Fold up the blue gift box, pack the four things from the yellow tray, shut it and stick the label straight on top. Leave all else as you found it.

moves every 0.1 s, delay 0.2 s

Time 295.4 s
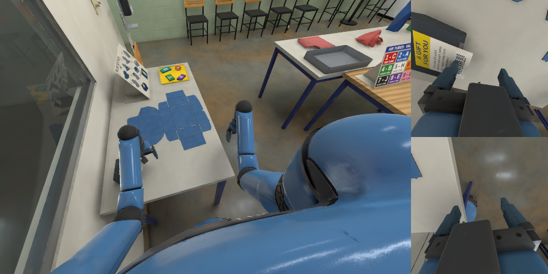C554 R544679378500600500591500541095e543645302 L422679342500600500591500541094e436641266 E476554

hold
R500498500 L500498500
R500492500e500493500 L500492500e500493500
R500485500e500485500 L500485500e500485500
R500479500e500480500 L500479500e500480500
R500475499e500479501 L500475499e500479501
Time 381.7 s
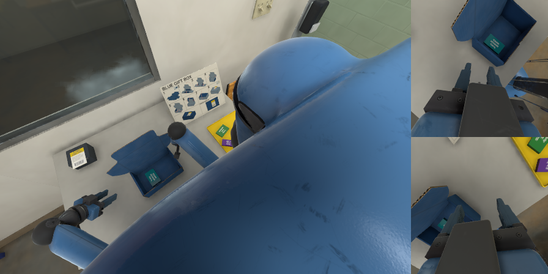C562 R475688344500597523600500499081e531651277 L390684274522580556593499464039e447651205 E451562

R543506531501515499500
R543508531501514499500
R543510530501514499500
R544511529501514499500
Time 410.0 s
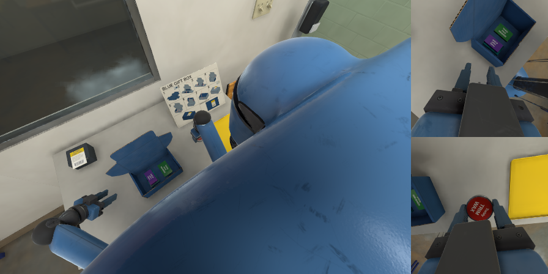C562 R486693349491598515579498562058e531650273 L390685274522580556593499464039e447651205 E451562

R456499469501498503500
R456501469501499503500
R456503469501499503500
R457506469
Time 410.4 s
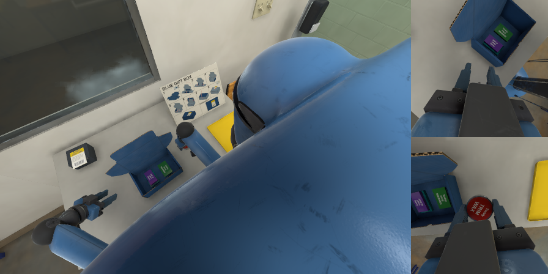C562 R466692336487597518578499563058e534650276 L390684274522580556593499464039e447651205 E451562

R458510469499500501500
R459514470
R466517475
R475518481500501500500
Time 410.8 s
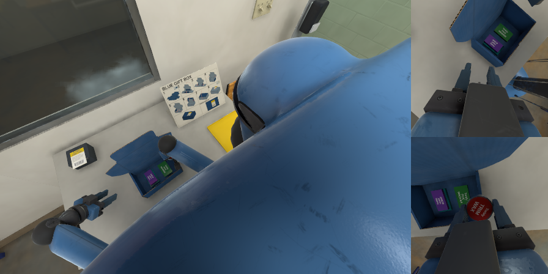C562 R447695323485597519577500563058e528651281 L390684274522580556593499464039e447651205 E451562

R487512489
hold
R500500500
hold
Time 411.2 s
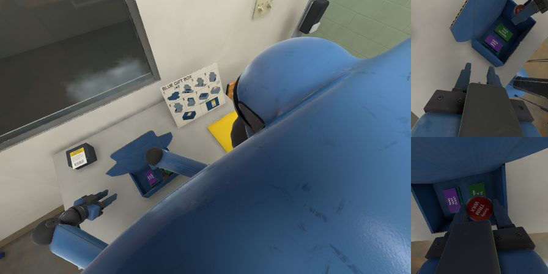C562 R439701316485597519578500562058e524651283 L390685274522580556593499464039e447651205 E451562

R499502500
R496514501
R494526501
R496533502
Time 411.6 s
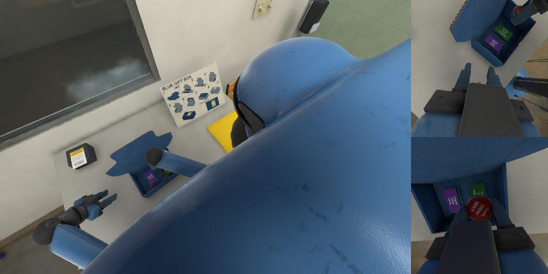C562 R438703316485597519578500563058e523651283 L390684274522580556593499464039e447651205 E451562

R497535502
R499532501
R500527501
R500519500
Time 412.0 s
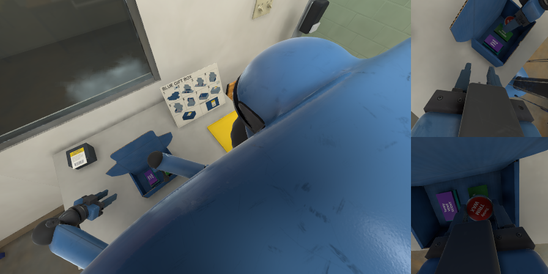C562 R436717317486597519578500562058e521651284 L390685274522580556593499464039e447651205 E451562

R500512500500500501517
R500506500
hold
hold
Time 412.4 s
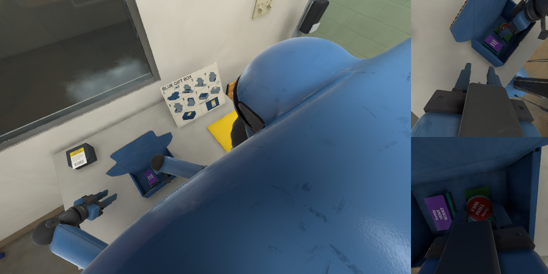C562 R436725317485597519578500562058e520651284 L390685274522580556593499464039e447651205 E451562

hold
hold
hold
hold
R500486500
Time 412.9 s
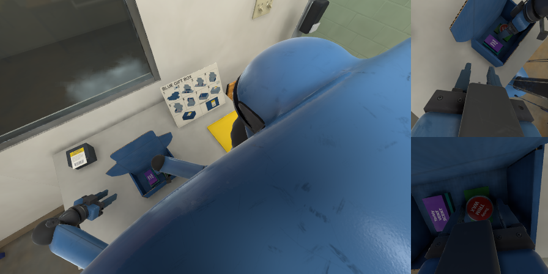C562 R436725317485597519578500562075e520651284 L390685274522580556593499464039e447651205 E451562

R500471499
R502462498
R503458496
R503462496
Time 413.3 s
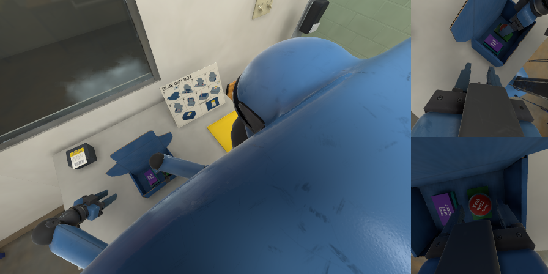C562 R437715317484597519578501563075e522651283 L390685274522580556593499464039e447651205 E451562

R503469497
R502483499
R500495500
hold
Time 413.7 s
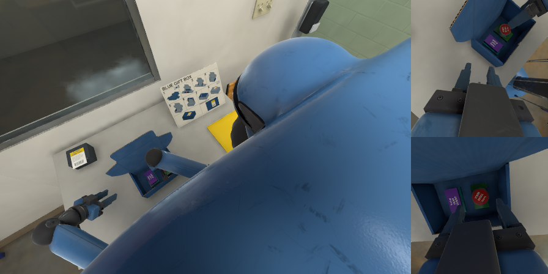C562 R438701315484597519578501563075e523651283 L390685274522580556593499464039e447651205 E451562

hold
B499500499
B494505489
B486512472
B479519457
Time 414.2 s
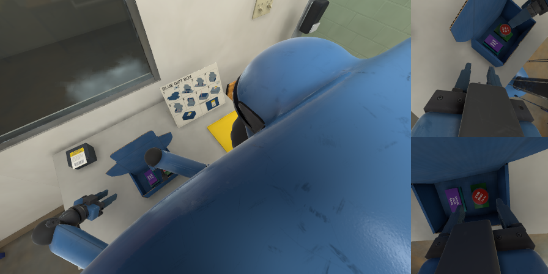C562 R438702315485597519578500562075e524651282 L390685274522580556593499464039e447651204 E451562

R501497496501500500500 B476522451
B477521454
R500499499 B484515466
B493507485
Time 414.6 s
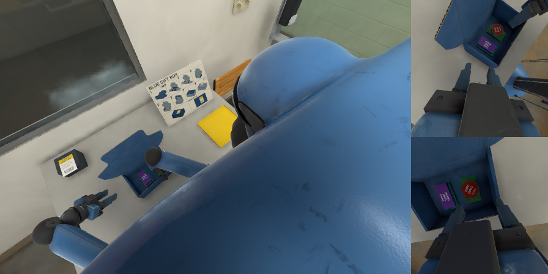C562 R437701315485597519578500562075e524651281 L390684274522580556593499464039e446651205 E451562

hold
hold
hold
hold
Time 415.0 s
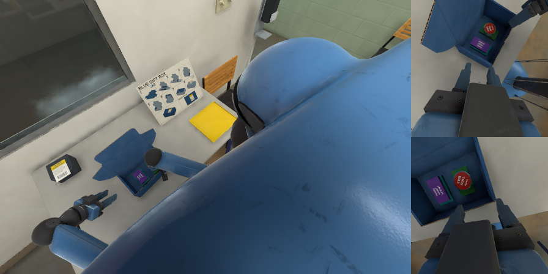C562 R438701316485597519578500562075e523651283 L390685274522580556593499464039e447651206 E451562

hold
hold
hold
hold
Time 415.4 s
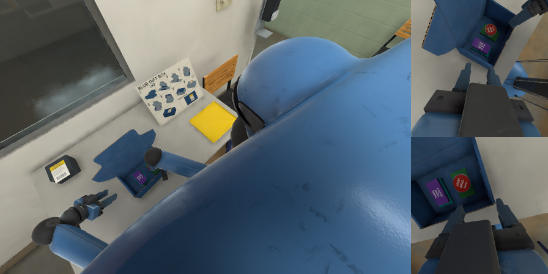C562 R437701316485597519578500562075e523651283 L390684274522580556593499464039e446651206 E451562

hold
E502500
E516499
E542498
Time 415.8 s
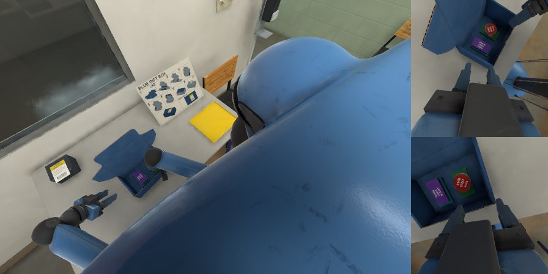C562 R438701315485597519578500562075e523651282 L390685274522580556593499464039e447651205 E451562

E575496
E606495
E629494
E641494
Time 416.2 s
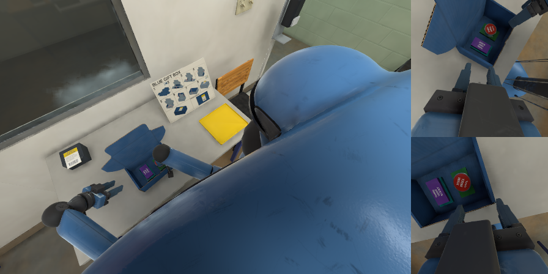C561 R456701326489597522589500545075e533651277 L400685295533580550584499445039e442651217 E463561

E642494
E630494
E608495
E576496
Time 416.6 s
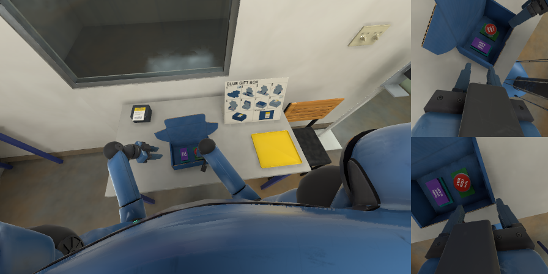C560 R516702333503597524599500486075e551652249 L453685340556580522538499407039e442651251 E498560

hold
hold
hold
hold
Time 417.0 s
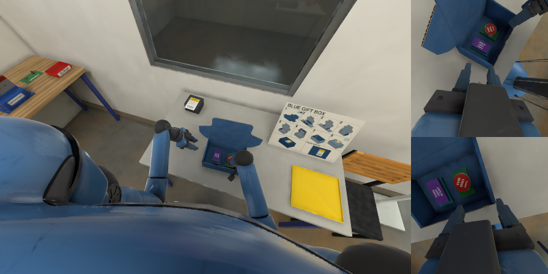C559 R547702322511597522589500455075e553652231 L489685348560580503506499400039e451652268 E516559

hold
hold
hold
R501496501501493501497 L499498502500501500500
R501491502503486502500 L499495505
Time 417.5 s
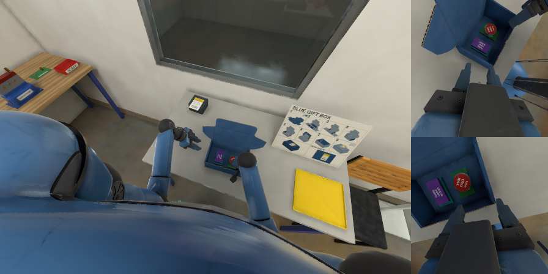C559 R548702322511597522589500454075e553652230 L491685348560580502505499400039e451652268 E517559

R501489502504483502500 L498493507500502500500
R502489502504483501500 L498492508
R503488503504483501491 L498492509500502499500
R504487503505483501486 L498491510500503499500
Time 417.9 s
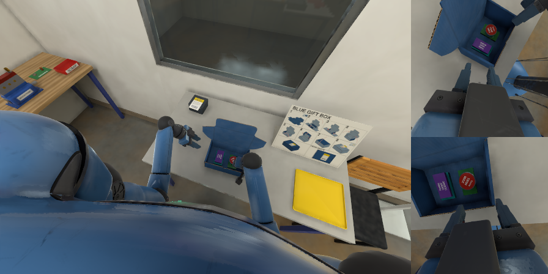C559 R549698323503596528597504477072e554652227 L490683351560580501503499400039e451651272 E517559

R505486503506483500500 L498491511501504499500
R505486503506483500495 L498490512501504500500
R506485503505483500500 L498490512500503500500
R508484502504483501494 L499490511500503499500
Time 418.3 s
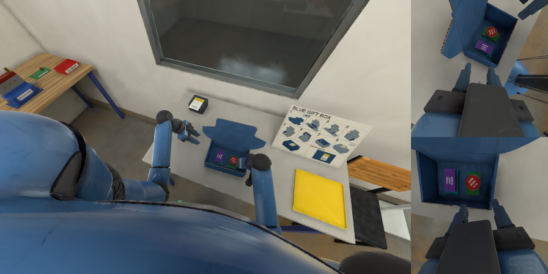C559 R551692324494593536600505504053e554652225 L489679356561579498497500400039e451650279 E517559

R510482503504482502500 L499490512500504499500
R512480504504482502495 L500491512500504500500
R515479506503483502500 L501492513501504500500
R519478507502483503500 L501492513501504500500
